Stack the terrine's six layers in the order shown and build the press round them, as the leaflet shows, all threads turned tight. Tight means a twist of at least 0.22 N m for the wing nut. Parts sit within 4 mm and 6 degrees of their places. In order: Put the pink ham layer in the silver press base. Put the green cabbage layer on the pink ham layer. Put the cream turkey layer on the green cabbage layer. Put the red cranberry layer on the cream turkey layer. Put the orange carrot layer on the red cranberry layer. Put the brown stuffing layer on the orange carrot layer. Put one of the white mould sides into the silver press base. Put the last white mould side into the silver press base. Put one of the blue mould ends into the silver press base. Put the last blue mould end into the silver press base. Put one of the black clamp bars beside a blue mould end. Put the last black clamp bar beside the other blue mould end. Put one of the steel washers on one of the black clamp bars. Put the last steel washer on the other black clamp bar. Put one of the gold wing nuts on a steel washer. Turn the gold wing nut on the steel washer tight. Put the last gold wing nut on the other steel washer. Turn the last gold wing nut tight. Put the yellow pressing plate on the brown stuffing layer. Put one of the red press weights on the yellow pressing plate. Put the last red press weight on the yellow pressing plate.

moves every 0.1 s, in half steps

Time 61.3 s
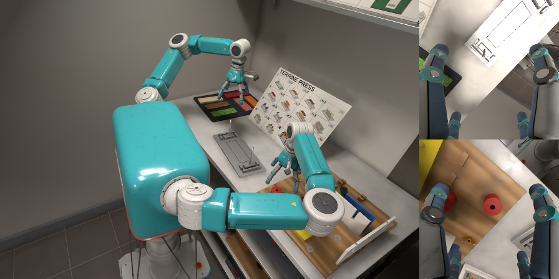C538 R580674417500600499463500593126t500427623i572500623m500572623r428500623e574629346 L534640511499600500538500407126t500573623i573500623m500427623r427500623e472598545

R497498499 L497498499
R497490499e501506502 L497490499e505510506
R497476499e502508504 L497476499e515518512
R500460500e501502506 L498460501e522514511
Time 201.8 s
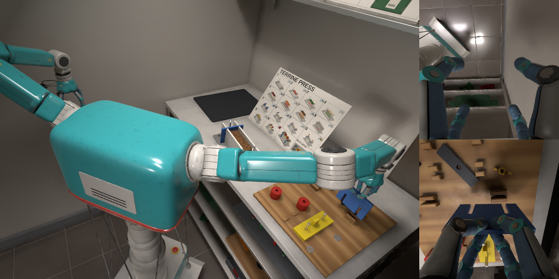C538 R642669399501600500462500407009t500488623i512500623m500512624r488500623e581605363 L348661508500600499405501530089t500551623i551500623m500449623r449500623e318583446

R410468570498550501500
R402466577500554500500e486482480
R400466578500554500500
R400466578500554500500
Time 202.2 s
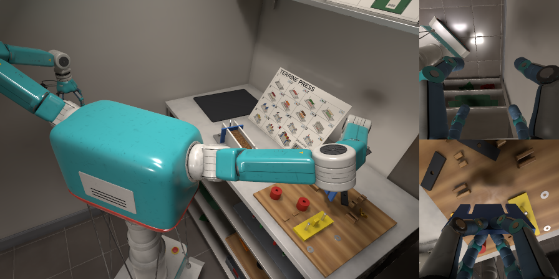C538 R621663416502600499430500429009t500488623i512500623m500512624r488500623e578601359 L348661508500600499405501530089t500551623i551500623m500449623r449500623e318583447

R402470577498554501500
R401468579501554502500
R401468579501554502500
R400466578500554500500
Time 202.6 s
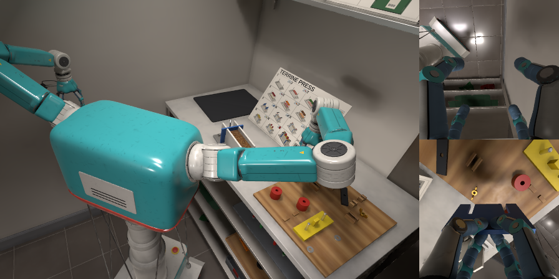C538 R599657433501600498408500461009t500488623i512500623m500512624r488500623e580602363 L348661508500600499405501530089t500551623i551500623m500449623r449500623e318583447

R400468578500554500500
R400468578500554500500
R400468578499552503500
R402468577499552503500
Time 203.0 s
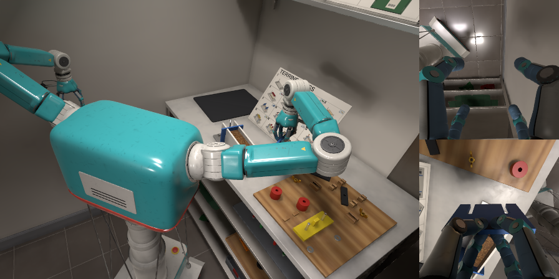C538 R580651448501600498400500494009t500488623i512500623m500512624r488500623e586609378 L348661508500600499405501530089t500551623i551500623m500449623r449500623e318583447

R403468578500554500500e510514607
R406476575500558500500
R411490568500558500500
R435522549499538498500
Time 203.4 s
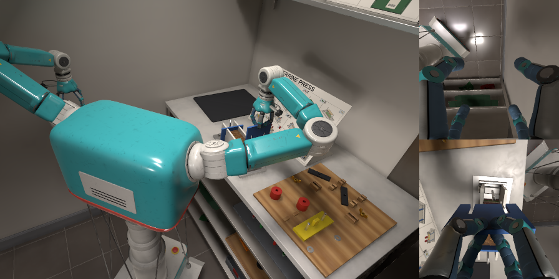C538 R558647466500600497407501537009t500488623i512500623m500512624r488500623e586611401 L348661508500600499405501530089t500551623i551500623m500449623r449500623e318583447

R463550528498516496500
R483556511m501486492
R495542503502500499500m501486492
R500520500m501486492
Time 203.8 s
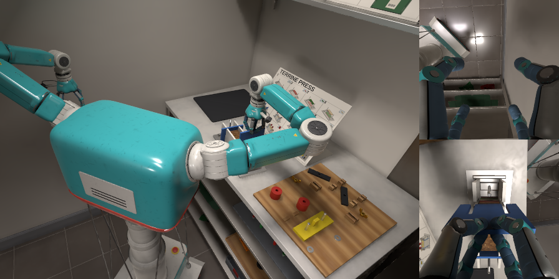C538 R555657468502600497409503541009t500488623i512500623m500511623r488500623e586616407 L348661508500600499405501530089t500551623i551500623m500449623r449500623e318583447

Rm501486492
Rm501486492
R499498498m501486492
Rm502486492
R499502498498500501500m502486492
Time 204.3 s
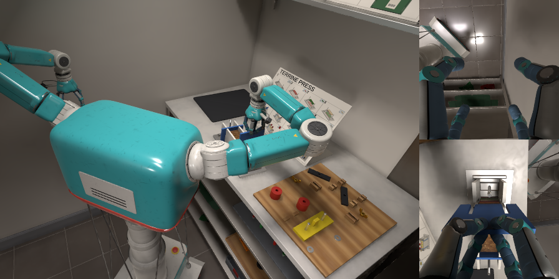C538 R555658468502600497409503540009t500488623i512500623m500511623r488500623e586616407 L348661508500600499405501530089t500551623i551500623m500449623r449500623e318583447

R500506500497502504500m502486492
R500508500497502504500m502486492
R499508498m502486492
R499508498m502486493r511500494
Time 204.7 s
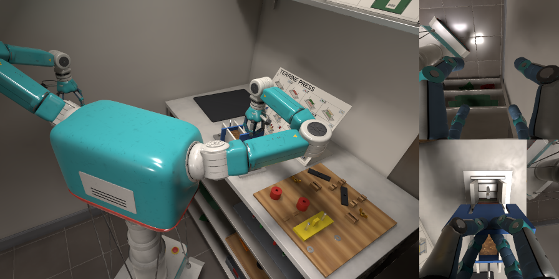C538 R555660468500600495409502541009t500488623i512500623m500511623r488500623e586617407 L348661508500600499405501530089t500551623i551500623m500449623r449500623e318583447

R500508500m502486493
R500508500m502486493
R499508498m502486492
R499508498m502486492
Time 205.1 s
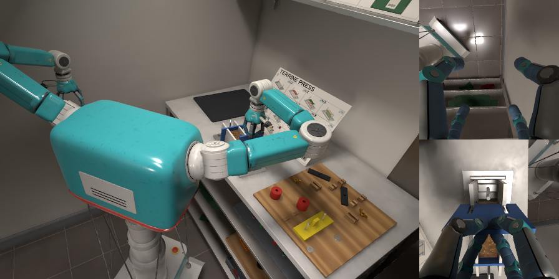C538 R555663468500600495409502541009t500488623i512500623m500511624r488500623e586618407 L348661508500600499405501530089t500551623i551500623m500449623r449500623e318583447

R499508498m502486492
R499508498m502486492
R500508500m502486492
R500508500m502486493
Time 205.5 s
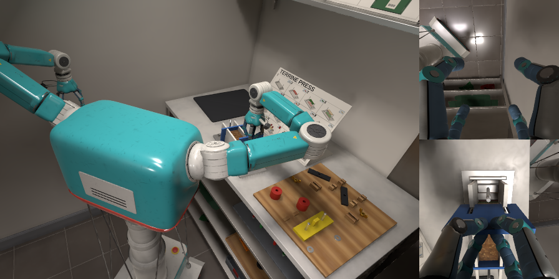C538 R555666468500600495409502541009t500488623i512500623m500511623r488500623e586619407 L348661508500600499405501530089t500551623i551500623m500449623r449500623e318583447

R499508498m502486493
R499508498m502486493
R500508500m502486492
R500510500m502486492
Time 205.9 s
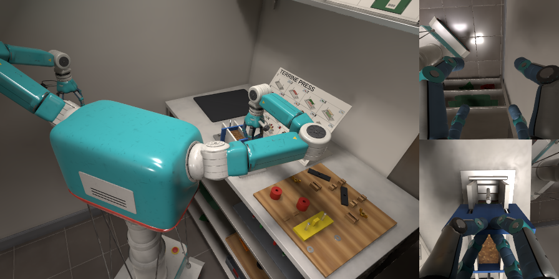C538 R555668469500600495409502541009t500488623i512500623m500511624r488500623e586620407 L348661508500600499405501530089t500551623i551500623m500449623r449500623e318583447

R499510498m502486492
R499508498m502486492
R499508498m502486492
R500508500m502486492
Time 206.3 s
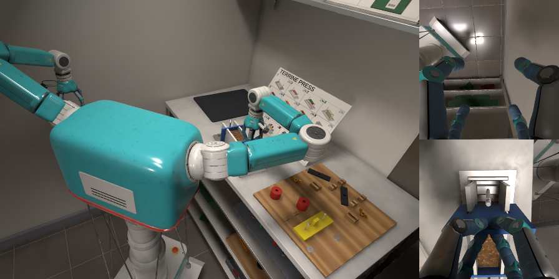C538 R555671468500600495409502541009t500488623i512500623m500511623r488500623e587621407 L348661508500600499405501530089t500551623i551500623m500449623r449500623e318583447

R500508500m502486492
R499508498m502486492
R499508498m502486492
R499508498m502486492
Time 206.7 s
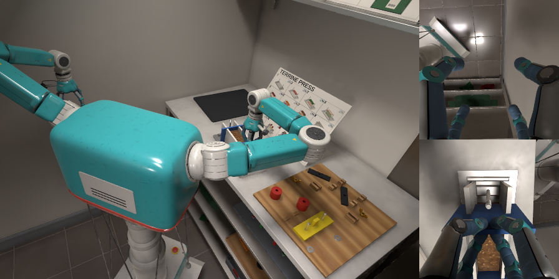C538 R555673468500600495409502541009t500488623i512500623m500511623r488500623e587622407 L348661508500600499405501530089t500551623i551500623m500449623r449500623e318583447

R500508500m502486492
R500508500m502486492
R500508500m502486493
R499508498m503486493
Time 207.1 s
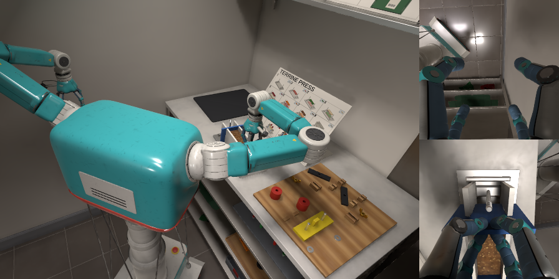C538 R555675468500600495409502541009t500488623i512500623m500511623r488500623e587623407 L348661508500600499405501530089t500551623i551500623m500449623r449500623e318583447

R499508498m503486492
R499508498m503486492
R499508498m503486492
R499510498m503486492
